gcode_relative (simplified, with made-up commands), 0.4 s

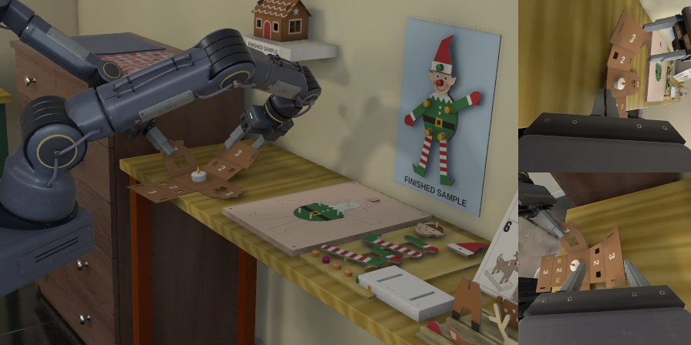R 590 -290 80, 8 68 -73, 91 -35 -23, 72. L 518 -125 55, 12 -70 -70, -33 -69 64, 2. Base. Camera -999 -1220 629, 83 46 -32, 50 -87 3

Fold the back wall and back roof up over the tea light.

T1 G91 G1 X-61.4 Y23.0 Z38.4 A-0.6 B-2.2 C0.0 S71.0
T2 G91 G1 X0.0 Y0.0 Z0.0 A0.0 B0.0 C0.0 S0.3
